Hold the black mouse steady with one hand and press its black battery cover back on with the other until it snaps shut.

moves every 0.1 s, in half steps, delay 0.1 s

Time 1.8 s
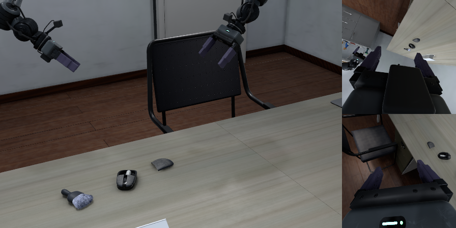C525 R414644670577564493512475404094e355577744 L533641674437568464561514422094e587556764

hold
B500495500
B500482502
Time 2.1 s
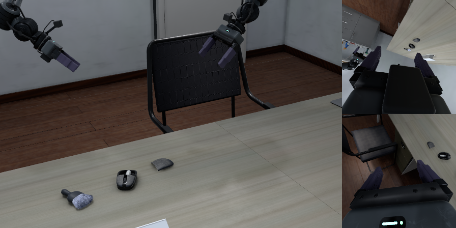C525 R414644670577564493512475404094e355577744 L533641674437569464561514422094e587556764

B500467503
B500455504
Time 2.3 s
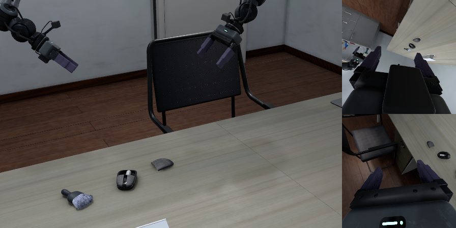C525 R409644667577564493513475404094e349577741 L527641671437569463561514422094e580556762

B500450504
B499453504
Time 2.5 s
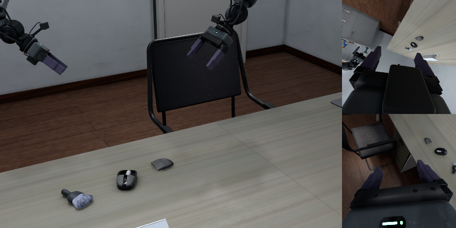C525 R399644662577564494513475404094e339577735 L517641667437568463561514422094e570556758

B499464503
B500479502
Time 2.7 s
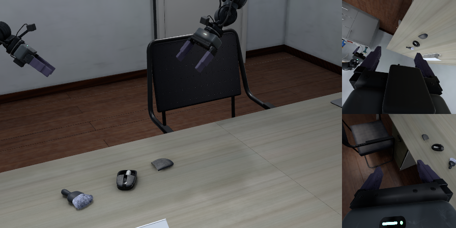C525 R390644658577564494514475404094e331577731 L509641663437568462562514423094e562556755

hold
hold
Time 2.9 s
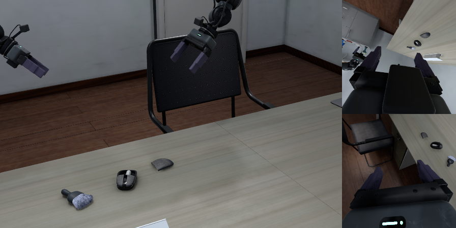C525 R389644656577564494514475404094e329577729 L508641662438568462562514423094e561556754

hold
hold
